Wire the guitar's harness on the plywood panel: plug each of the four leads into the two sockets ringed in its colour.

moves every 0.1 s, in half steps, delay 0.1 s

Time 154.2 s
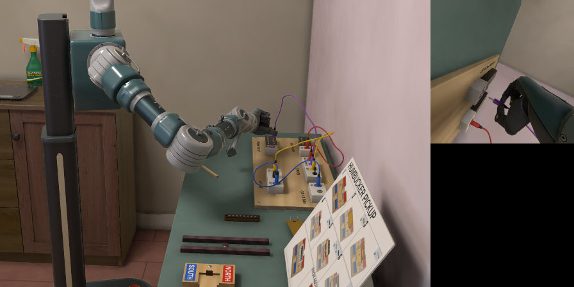C519 R554647714591531526471503596000t519535608i519554610m507546562r490544556l478542551e484623604

hold
Rm500500501l501500500
hold
hold
hold
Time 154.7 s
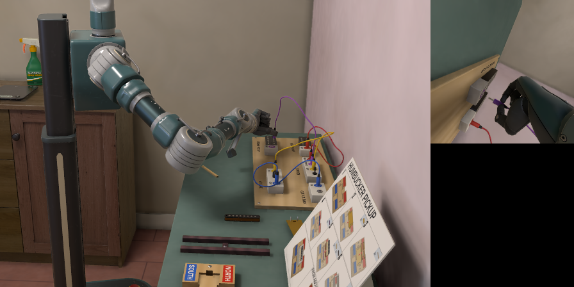C519 R554647714592530526471503596000t518535608i519554610m507546562r489544555l478542550e484624604

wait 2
R494504500500500502500
R492510499
R492514499500500502500
R494512500
R496510502
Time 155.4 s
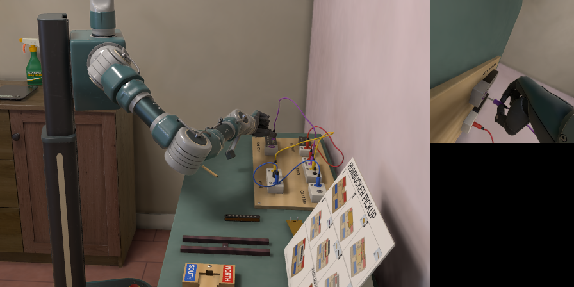C519 R553649714591531526471503596000t518535608i519554610m507546562r489544555l478542550e483625604

R498506502
R498504502
hold
hold
hold
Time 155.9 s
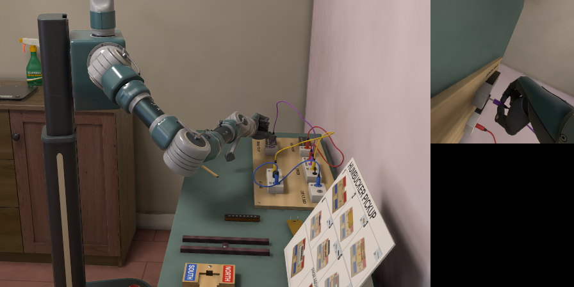C519 R553651714591531526471503596000t518535608i519554610m507546562r489544555l478542550e483626604

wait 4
R496500500
R496502500
R496504502
R498504502
R498504502
hold
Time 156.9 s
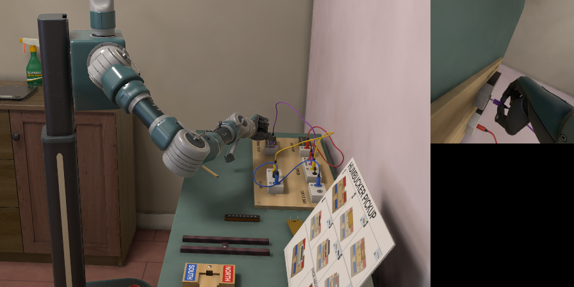C519 R553652713591531526471503596000t518535608i519554610m507546562r489544555l478542550e482626604

R498502502
hold
hold
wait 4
R498500502
hold
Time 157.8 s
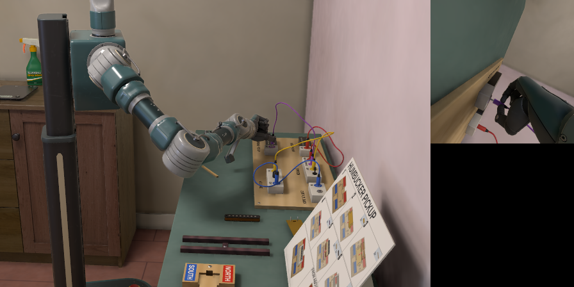C519 R553652714591531526471503596000t518535608i519554610m507546562r489544555l478542550e482627604

hold
R498502500
R496506500
R496510500
R496512500t502516490i503486490r500500501l500499501
R498512500498500502500t503518488i504484488
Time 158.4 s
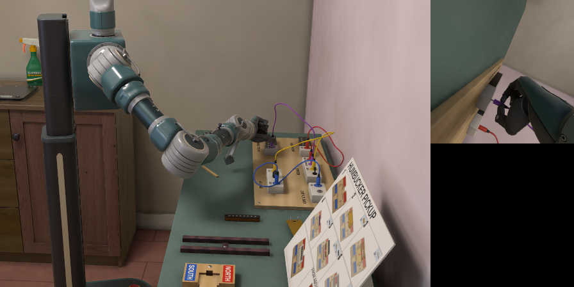C519 R553653713591531526471503596000t518535608i519554610m507546562r489544555l478542550e482627604

R498514498t503520486i504481486
R498516498t503522485i505480484
R498518498t503524483i505478482
R498518500t504526481i506476480
R498520500
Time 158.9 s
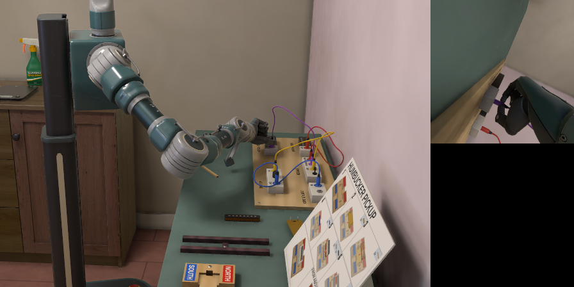C519 R553655713591532527471503596000t518535607i519554610m507546562r490543556l478541551e481628605

R498524500
R498528498
hold
hold
R498524500498502502500
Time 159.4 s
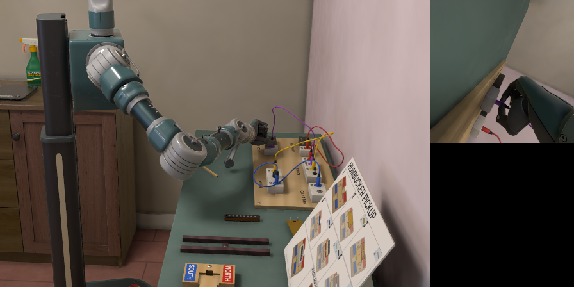C519 R553656713591531527471503596000t516535607i518554610m507546562r490543556l478541551e481629605

hold
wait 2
R500524500
R500528500
R500530500
hold
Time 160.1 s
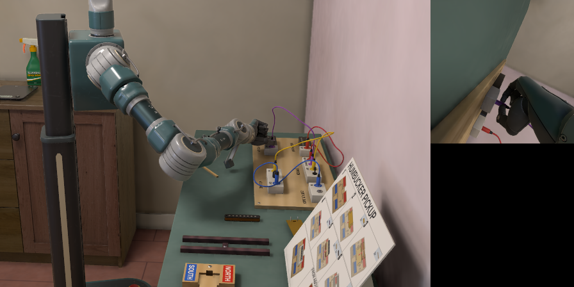C519 R553656713592530526471503596000t515535607i518554610m507546562r490543556l478541551e481629605

hold
Rt506525482i506475478
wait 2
R498510500
R498494500
R498492500
hold
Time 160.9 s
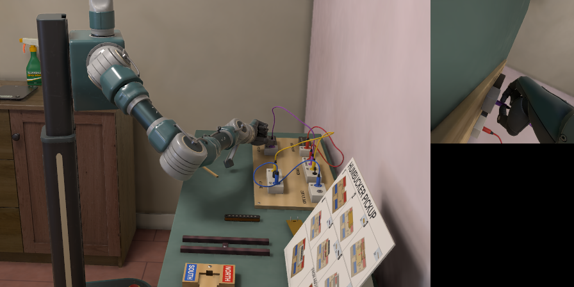C519 R553656713591532526472503596000t515535607i519554610m507546562r490543556l478541551e481629605

hold
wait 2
Rt504520488i504480485
Rt501507497i501492496
Rt500499500i500501500
R496498500t500499500
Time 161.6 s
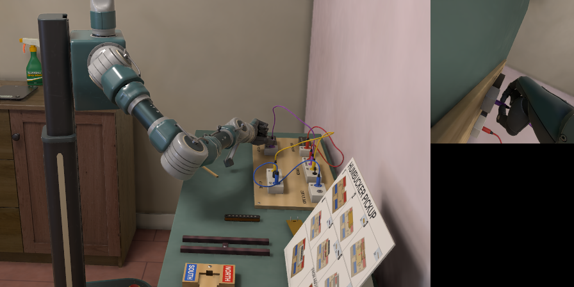C519 R553656713591532526472503596000t515535607i519554610m507546562r490543556l478541551e481628605

R496498502t500498500i500502500
R496498502t500497500i500502500
Rt500495499i499507499m500499502r500499501l500499501
Rt501491499i499512498m500498506r500500503
Rt501494500i499509498m500498507r500499504l501498505
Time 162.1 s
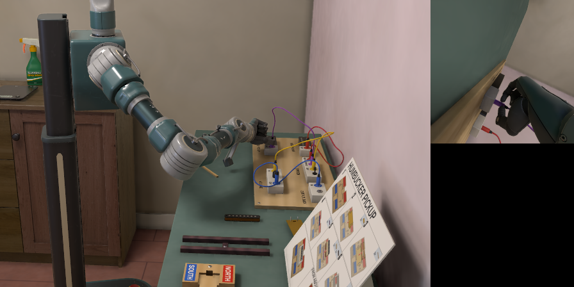C519 R552655713591532526472503596005t515532607i518558610m507545563r490543556l477541551e481628604

Rt501498500m500499507r501497505l501499504
R496498500t501501500i500500499m499500506r500498506
R494496500r500500503l501500502
R488494499r500501503
R480490497m500500501r500500502l500500502
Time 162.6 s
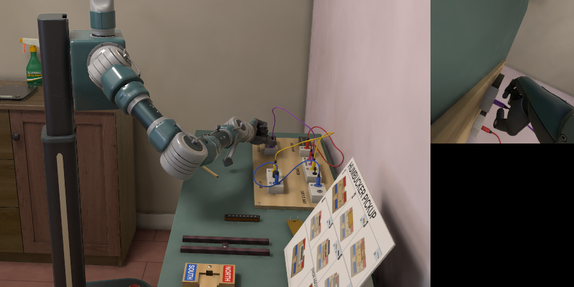C519 R552655713591532526472503596013t517527607i517567608m506543573r490541563l478540556e480628604

R472482494l500500502
R464466493
R456450495r500499501l501500502
R448430494
R440416492
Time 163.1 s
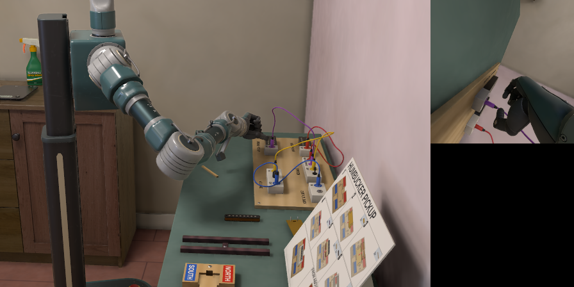C519 R545649711591532526472503596013t517527606i518567608m506543574r490541566l478539559e478626600

R436410493
R436414493
R444420496
R452432497
R462450497
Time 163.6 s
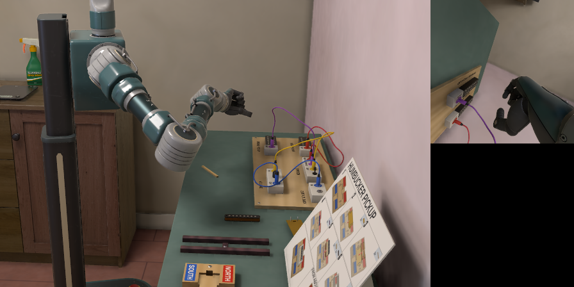C519 R530628709591532526472503596013t517527606i518567608m506543574r490540566l479539560e478618594

R472462498
R482476499
R488486501
hold
hold
